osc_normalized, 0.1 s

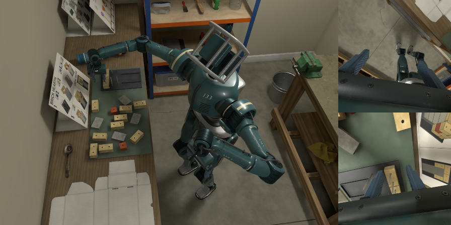R 431 -596 141, 1 -1 -100, 90 -44 1, 50. L 353 297 377, 0 0 -100, 0 -100 0, 110. Base. Camera 777 664 1478, -35 -48 -80, -83 56 2

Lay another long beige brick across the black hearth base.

[0.115, 0.106, -0.020, 0.001, -0.001, 0.006, 0.09, 0.000, 0.000, 0.000, 0.000, 0.000, 0.000, -1.00, 0.000, 0.000, 0.000]
